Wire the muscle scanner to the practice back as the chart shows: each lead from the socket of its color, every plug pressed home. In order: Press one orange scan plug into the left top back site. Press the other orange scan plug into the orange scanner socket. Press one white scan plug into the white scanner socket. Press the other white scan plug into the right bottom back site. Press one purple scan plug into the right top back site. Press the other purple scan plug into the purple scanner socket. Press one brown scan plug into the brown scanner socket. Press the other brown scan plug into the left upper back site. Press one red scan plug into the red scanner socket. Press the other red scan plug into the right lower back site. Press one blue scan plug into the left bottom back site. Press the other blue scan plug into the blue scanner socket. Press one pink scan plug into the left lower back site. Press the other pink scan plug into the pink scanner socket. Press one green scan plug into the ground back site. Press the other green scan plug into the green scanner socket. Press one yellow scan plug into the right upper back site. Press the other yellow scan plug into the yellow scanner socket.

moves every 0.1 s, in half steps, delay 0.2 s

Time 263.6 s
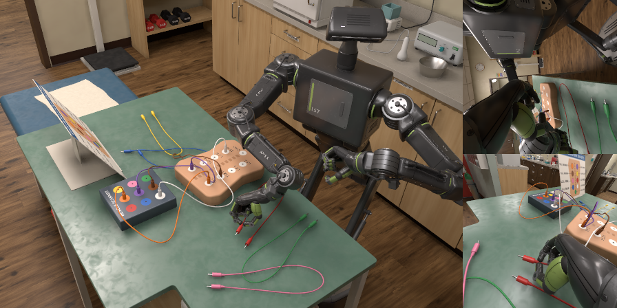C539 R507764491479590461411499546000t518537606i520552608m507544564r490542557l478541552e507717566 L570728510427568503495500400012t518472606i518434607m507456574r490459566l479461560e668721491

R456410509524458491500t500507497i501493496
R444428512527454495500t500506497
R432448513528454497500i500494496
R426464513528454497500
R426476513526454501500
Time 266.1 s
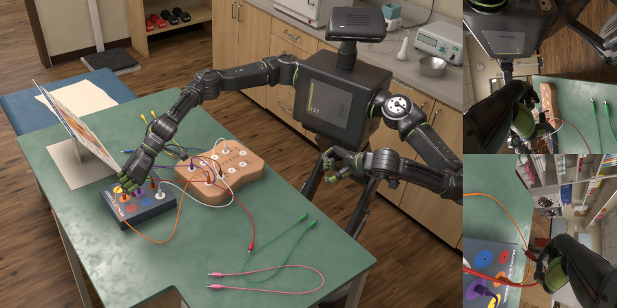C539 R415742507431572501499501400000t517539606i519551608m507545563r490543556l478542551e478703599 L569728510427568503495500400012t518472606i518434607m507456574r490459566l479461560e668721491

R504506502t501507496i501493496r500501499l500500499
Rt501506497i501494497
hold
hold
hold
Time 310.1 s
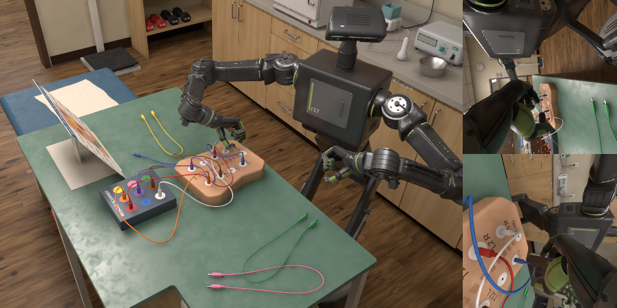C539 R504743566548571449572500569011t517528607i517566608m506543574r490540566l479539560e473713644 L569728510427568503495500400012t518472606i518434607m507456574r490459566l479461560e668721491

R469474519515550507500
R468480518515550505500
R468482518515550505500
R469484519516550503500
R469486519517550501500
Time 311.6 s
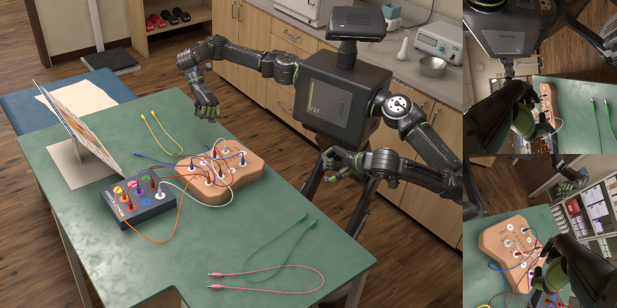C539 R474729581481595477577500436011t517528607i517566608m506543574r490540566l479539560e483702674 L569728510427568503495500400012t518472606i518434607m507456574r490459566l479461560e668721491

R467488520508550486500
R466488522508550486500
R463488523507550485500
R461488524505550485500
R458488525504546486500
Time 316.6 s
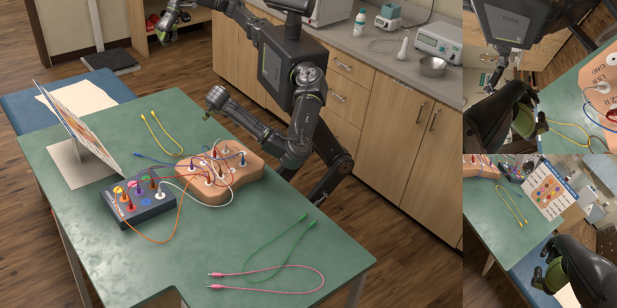C539 R429723725500600500444500417011t517528607i517566608m506543574r490540566l479539560e501701779 L476730592450582529451501413009t518470606i518435607m506456573r490460566l479461559e549722530

L437502498482468461500t500501501i500499501m500500501r500500501l500500501
L442504498486464463500
L446504497491462467500
L449504496494458471500t500501500e457474531
L452504496497456472500e465478528
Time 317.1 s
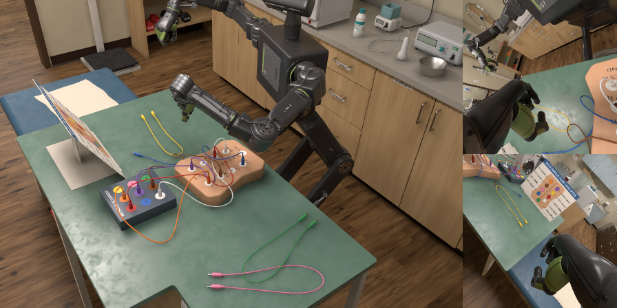C539 R429723725500600500444500417011t517528607i517566608m506543574r490540566l479539560e502701779 L458732591481598505478500402009t518470606i518436608m506456574r490460566l479461560e523714541

L455504497499454473500e467484529
L458506496502454477500e473490525
L460506497503452479500e480490520
L462506496504452482500
L464504497507452484500
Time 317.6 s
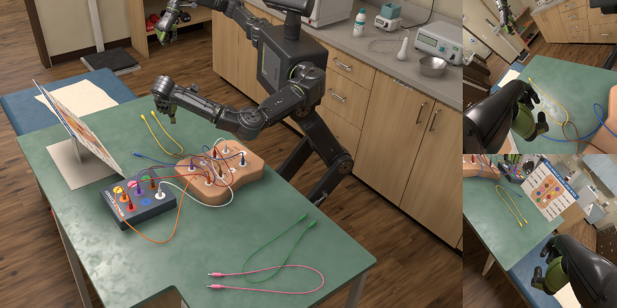C539 R429723725500600500444500417011t517528607i517566608m506543574r490540566l479539560e502701779 L446734590507600502521500402010t518470606i518435608m506456574r490460566l479461560e513708549

L467508496508450486500
L469510497508450488500
L471508496507450490500
L471508496509448491500
L473510497510448493500
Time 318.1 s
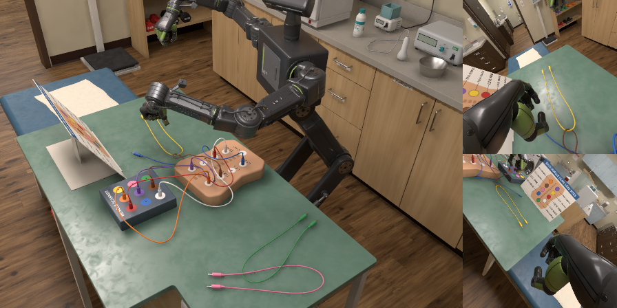C539 R429723725500600500444500417011t517528607i517566608m506543574r490540566l479539560e502701779 L436736590518597515564500423010t518470606i518435608m506456574r490460566l479461560e511709551

L475512497509450495500e512508488
L475514497509448495500e512506488
L475514497508448497500e515504487
L478516499509448500500e516508485
L481518498509448500500e515508487
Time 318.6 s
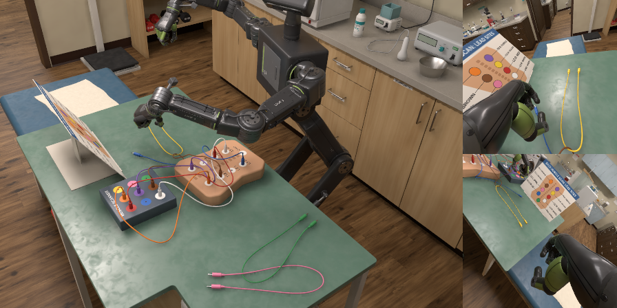C539 R429723725500600500444500417011t517528607i517566608m506543574r490540566l479539560e502701780 L427740590513594531593499463010t518470606i518435608m506456574r490460566l479461560e514711549

L484520497507448499500e511504490
L483520499506448501500
L486526498506446501500
L489526499506446501500
L494530499504448500500
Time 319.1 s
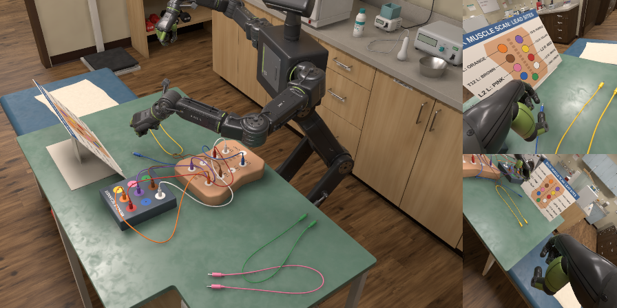C539 R429723725500600500444500417011t517528607i517566608m506543574r490540566l479539560e502701779 L420746590495592540599500512010t518470606i518435608m506456574r490460566l479461560e518712545

L497532501504448502500
L497532501504446502500
L496534500502446501500
L494536499502446501500e475516530
L495536502501448503500e473516534
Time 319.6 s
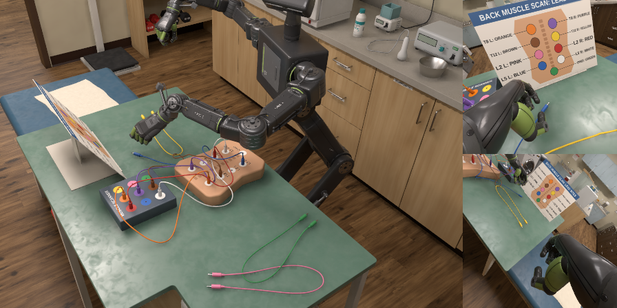C539 R429723725500600500444500417011t517528607i517566608m506543574r490540566l479539560e502701779 L417755590475590535581500559010t518470606i518435608m506456574r490460566l479461560e517716547

L496536500501452503500
L496536500502458501500
L498534499500470500500
L502532501500484500500
L503520499500492500500
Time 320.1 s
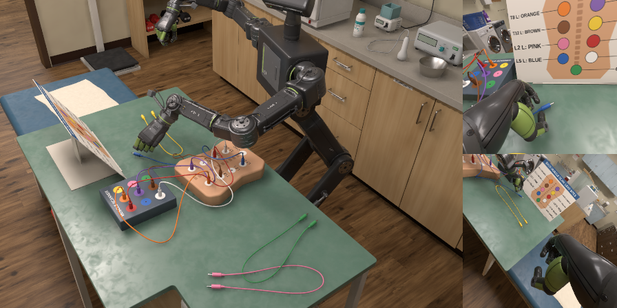C539 R429723725500600500444500417011t517528607i517566608m506543574r490540566l479539560e502701779 L415765590460589522548500588010t518470606i518435608m506456574r490460566l479461560e510722556

hold
hold
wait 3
L501506492
L499514482
L498520479502498501500
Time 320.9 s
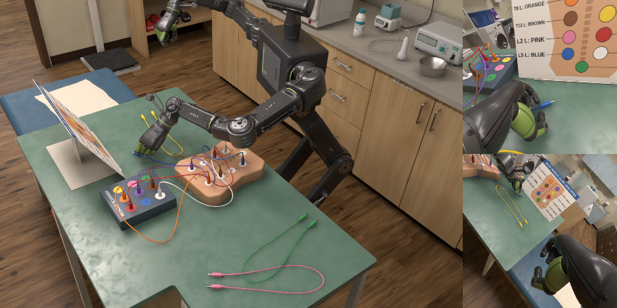C539 R429723725500600500444500417011t517528607i517566608m506543574r490540566l479539560e502701779 L415769589459589519543500590010t518470606i518435608m506456574r490460566l479461560e509724559

L497520483
L499518488500500500500
L501516494
L502512496
L503508499e497498503
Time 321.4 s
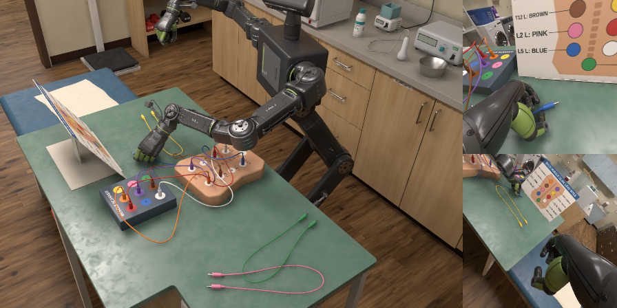C539 R429723725500600500444500417011t517528607i517566608m506543574r490540566l479539560e502701779 L413774585459589520543500590010t518470606i518435608m506456574r490460566l479461560e510727559

L503510499
hold
hold
L503506499i499500501
hold
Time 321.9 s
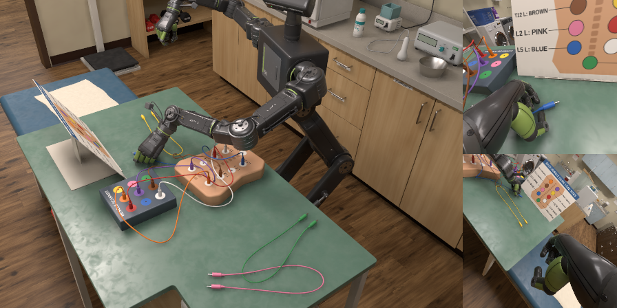C539 R429723725500600500444500417011t517528607i517566608m506543574r490540566l479539560e501701779 L413775585459589520543500590009t518470606i518436607m506456574r490460566l479461560e510727559

Lt499501501
hold
Li499499502
hold
Lt499496501i500504501
hold
Li501505500
Lt500497500i501505500
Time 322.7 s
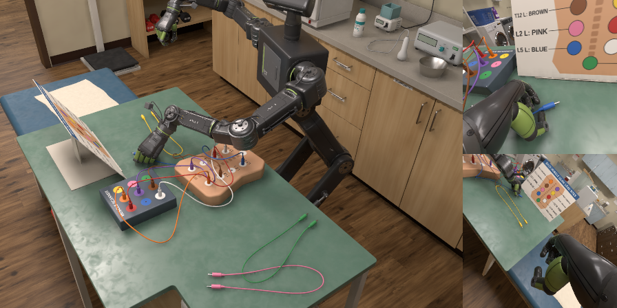C539 R429723725500600500444500417011t517528607i517566608m506543574r490540566l479539560e501701779 L413775585459589519543500590007t518469607i518438608m506456574r490460566l479461560e510727559

Li501505500
Lt499498500i500505500
Lt499498500i500504500
Lt499497500i500504500
Lt499501500i500500501
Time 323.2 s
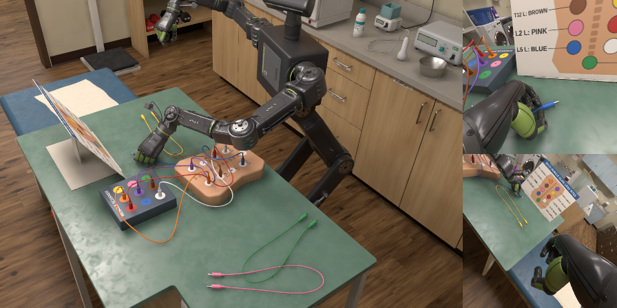C539 R429723725500600500444500417011t517528607i517566608m506543574r490540566l479539560e501701779 L413775585459589520543500590000t518465606i519445607m506456574r490460566l479461560e510727559

Lt500497498i501504498m500500499r500500498l500500498
Lt500490495i502509495m500500497r500500497l501500497
Lt501487493i502512493
L503502499m500500497r500500497l501499497
L503494499t501488494m500500497r500500497
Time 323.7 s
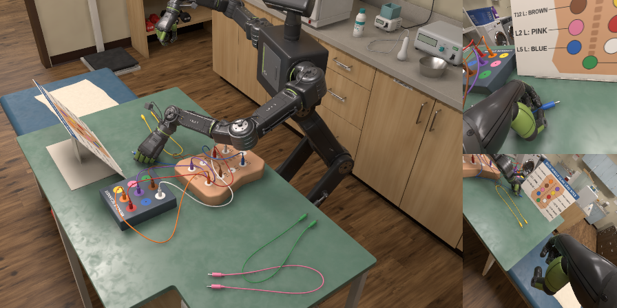C539 R429723725500600500444500417011t517528607i517566608m506543574r490540566l479539560e501701779 L413776585459589520543500590000t518464605i520447607m507456572r490460564l479461558e510727559

L503486499m500500497r500500497l500500498
L503474499t500489495i501510495m500500497r500500497l500500498
L503464499t500493497i500506497m500500497l500500498
L503460499t500494498m500500497r500499497l500499498
L503462499i501506497m500500497l500499498
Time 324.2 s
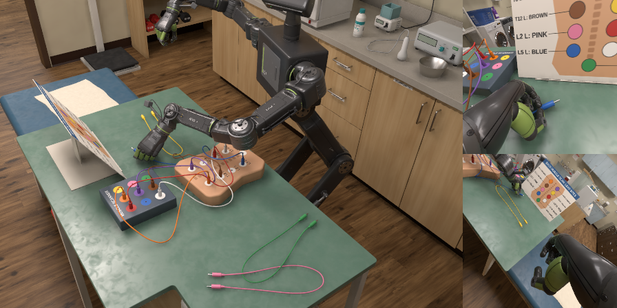C539 R429723725500600500444500417011t517528607i517566608m506543574r490540566l479539560e501701779 L413772585459589520543500590000t518463606i520448607m507456568r490460560l479460554e509726558

L503474497t501493497m500500497r500499498l500499498
Lm500499498r499499498
hold
hold
L502470496499502497500m500499499r500498499l500499499
L503440493496504494500e490460498
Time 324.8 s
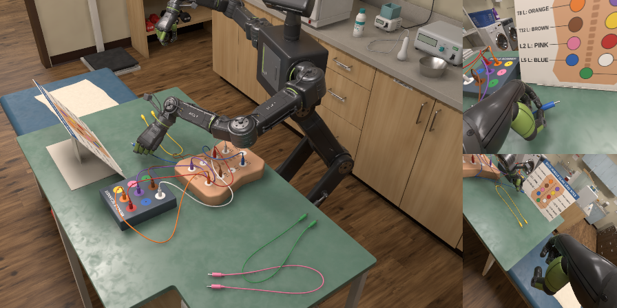C539 R429723725500600500444500417011t517528607i517566608m506543574r490540566l479539560e501701779 L413766585459589520543500590000t517464607i519448608m507456563r490458556l478459551e509723557

L505412480489508482500t501492496
L508400468483514470500t501493497
L512406449480518462500t501492496i501507496
L515426428475518458500t501493497i501506497
L518448418471520458500
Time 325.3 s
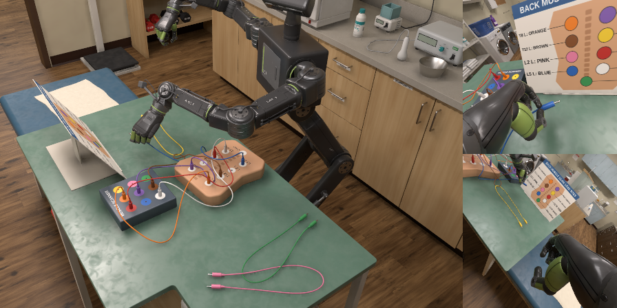C539 R429723725500600500444500417011t517528607i517566608m506543574r490540566l479539560e502701779 L414749581473595515549500587000t517463607i519448608m507455562r490457556l478458550e507711557

L519468414470520460500t501492496i502507496
L520480412469520462500t501490495i502509495e491466516
L520486412466520463500t501489494i501510494e490474517
L519492414466520465500t502487493i500511493e491488516
L519498414463520466500t502486492i502512492e492494514
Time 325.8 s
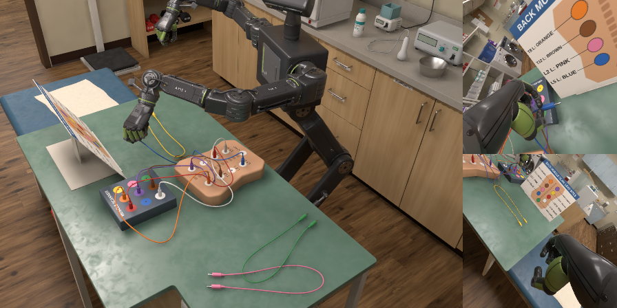C539 R429723725500600500444500417011t517528607i517566608m506543574r490540566l479539560e502701779 L420737558512599491564500577000t517463607i521448608m507455562r490457556l478458550e504697560

L521500411462520467500i502513491
L523502407462520467500
L523506401461520469500
L524514399462520472500
L523530411466518478500
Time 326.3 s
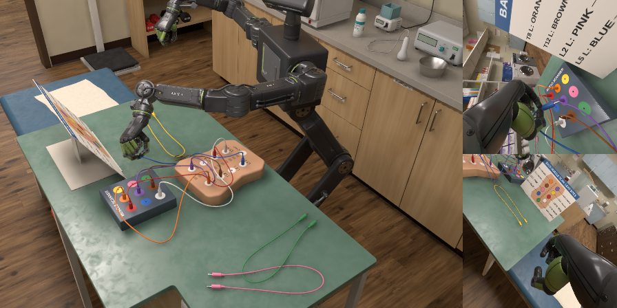C539 R429723725500600500444500417011t517528607i517566608m506543574r490540566l479539560e502701780 L426736532538580454577500564000t516463607i519449608m507455562r490457556l478458550e503696562

L517548433473514483500
L511552461484508491500t503487493i503511493
L506546487493504497500t502491495i502508495
L503526499t502493496i502507496
hold
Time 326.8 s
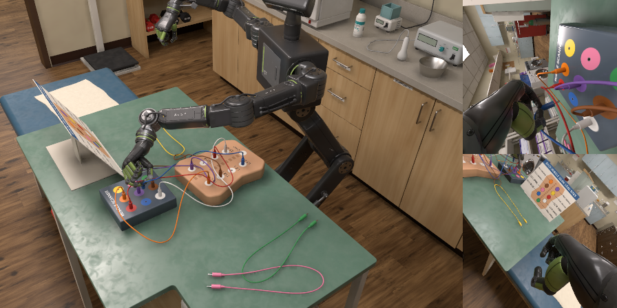C539 R429723724500600500444500417011t517528607i517566608m506543574r490540566l479539560e502701780 L431744511544556430585499553000t516463607i519448608m507455562r490457556l478458550e506703558

Li501507496
L505498498
hold
hold
hold
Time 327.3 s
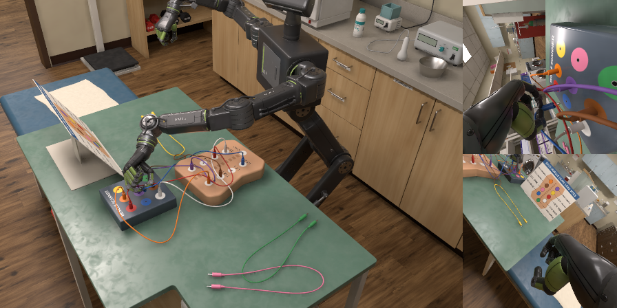C539 R429723725500600500444500417011t517528607i517566608m506543574r490540566l479539560e502701780 L431748511544555429585500552000t517463607i521449608m507455562r490457556l478458550e506706558

L502482496500504500500e499484497
L500468491500510500500
L497478483500522500500t502492496
L496498476498534499500
L497508477497538501500
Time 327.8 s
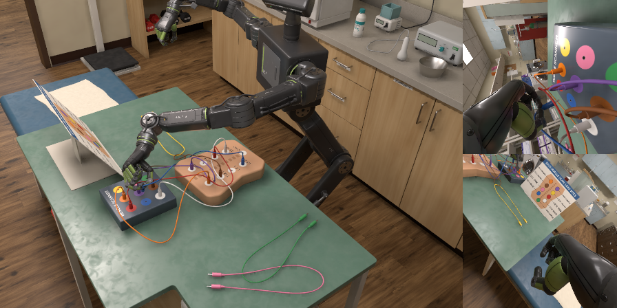C539 R429723725500600500444500417011t517528607i517566608m506543574r490540566l479539560e502701779 L431745510541555427587500549000t517463607i520449608m507455562r490457556l478458550e507702556

L499516484497534501500t501492496
L501524492500522500500
L502526496500512500500
L503516499
hold
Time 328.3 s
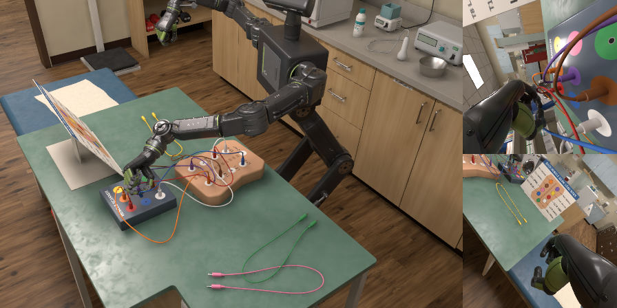C539 R429723724500600500444500417011t517528607i517566608m506543574r490540566l479539560e502701780 L428748505519553418598500522000t517463607i520448608m507455562r490457556l478458550e517702545

hold
hold
hold
L506500505493500497500
L511502514486500496500
L513504519484500497500
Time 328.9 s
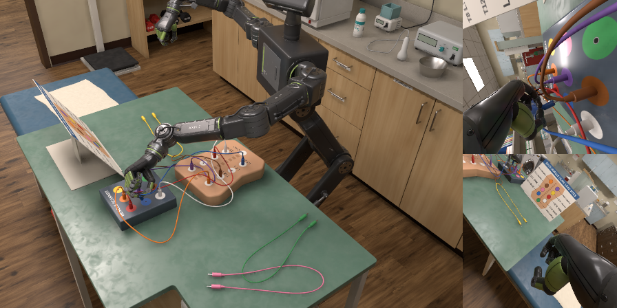C539 R429723725500600500444500417011t517528607i517566608m506543574r490540566l479539560e502701780 L428750505517553417598500520000t517463607i520448608m507455562r490457556l478458550e517703545

L512502517484500497500
L507504508490500498500
L505506498
L503506493
L501504492e493496506
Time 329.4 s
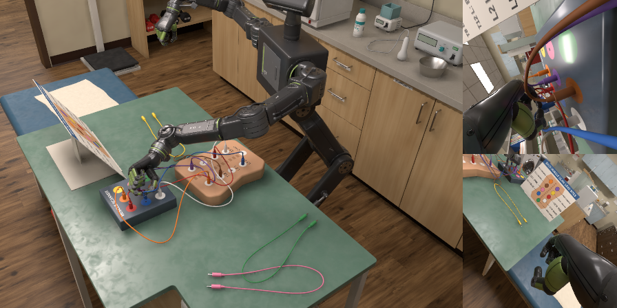C539 R429723725500600500444500417011t517528607i517566608m506543574r490540566l479539560e502701779 L430751508518542411598500520000t517463607i520448608m507455562r490457556l478458550e517705545

L502504496e493498506
L504504502
L504504506
L504502511500500500500i501507495
L502502514t502491495i501509494
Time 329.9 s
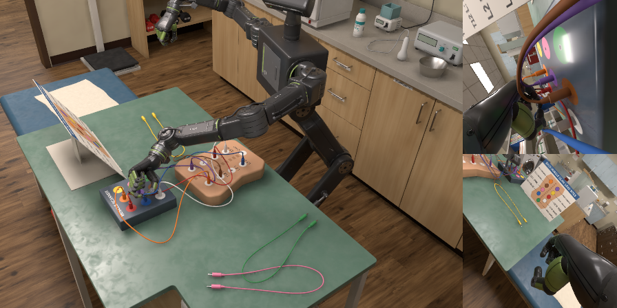C539 R429723725500600500444500417011t517528607i517566608m506543574r490540566l479539560e502701779 L430752508518541411598500520000t516463607i520448609m507455562r490457556l478458550e516705546

L501504516t502489494i500510493
L503506517t502488494i500512492
L503506517t503487493i501513491
L503508512513500501500t503486492i502514489
L502508505524500504500
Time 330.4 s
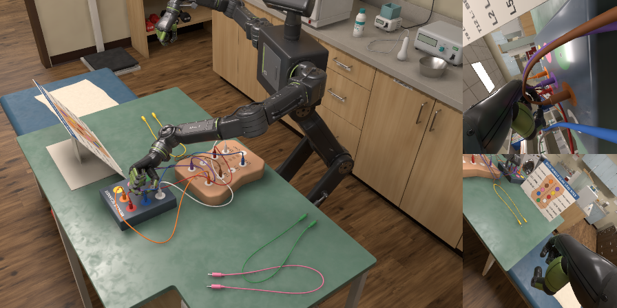C539 R429723725500600500444500417011t517528607i517566608m506543574r490540566l479539560e502701779 L431752511519541411598500521000t516462606i520447609m507455562r490457556l478458550e516705546

L504510502529502504500
L504510502531502505500
L504512502531500505500
L504512502529500504500
L502506501519500502500
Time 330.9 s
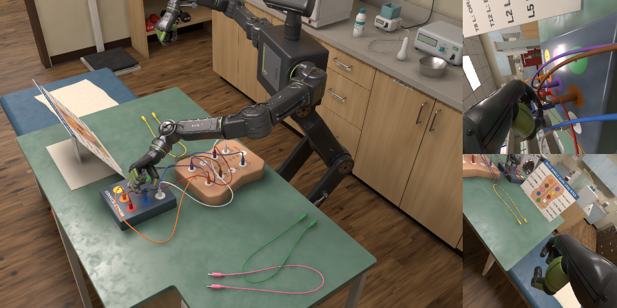C539 R429723725500600500444500417011t517528607i517566608m506543574r490540566l479539560e501701779 L430753512516560422598501520000t516462606i519447609m507455562r490457556l478458550e519703543

hold
hold
hold
L504508502t503484490i504517487
L505514502t504480487i505520484
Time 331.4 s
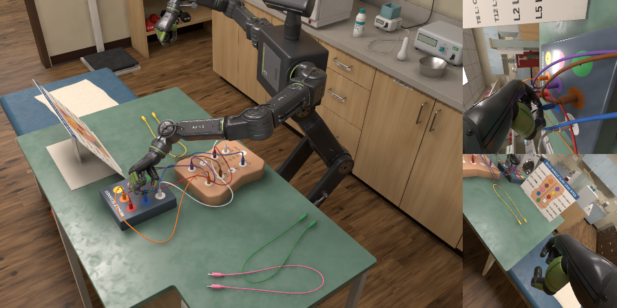C539 R429723725500600500444500417011t517528607i517566608m506543574r490540566l479539560e502701779 L430754512515568428598500521000t517462606i519447609m507455562r490457556l478458550e521704542

L505518502
L504522502i505521484
hold
hold
hold
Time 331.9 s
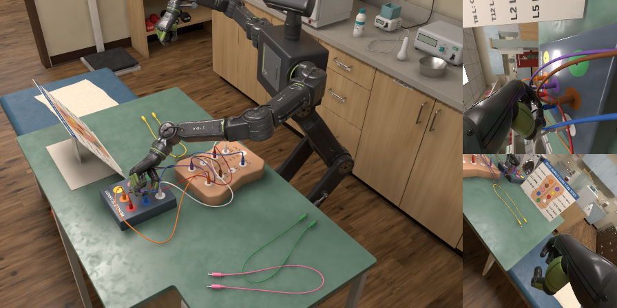C539 R429723725500600500444500417011t517528607i517566608m506543574r490540566l479539560e502701779 L430756512515568428598500521000t517462606i519447609m507455562r490457556l478458550e521705542

L505510502
L505508502
L504510502
L504514502e494498504
L504518502
L504520502
hold
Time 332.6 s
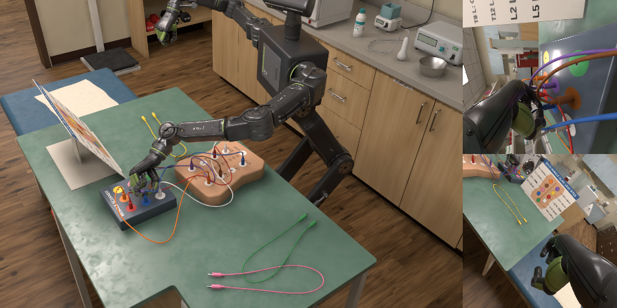C539 R429723725500600500444500417011t517528607i517566608m506543574r490540566l479539560e501701779 L431756512515568428598501521000t517462606i519446610m507455562r490457556l478458550e521704542

hold
L504508500t503482489i504518486m500501501r500501501l500500501
L503500497t502493496i502507492m500500502r500502503l501502502
L503498497t501505499i500493497m500503507r500503508l501503505
Lt501510502i499488499m500501510r500501505l501502508
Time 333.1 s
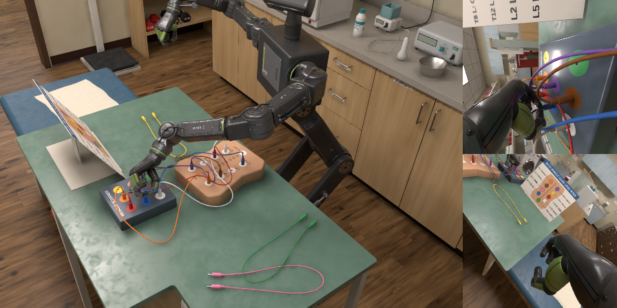C539 R429723725500600500444500417011t517528607i517566608m506543574r490540566l479539560e501701779 L431756512515568428598500520000t517462606i519446609m507455563r490457556l478458551e520704542

Lt500511503i498487500r500501503
Lt500509502i499492501m499499505r500500502
Lt500506500i499498500
L503496499t500504499i500501500m500500501r500500502
Lr500500502
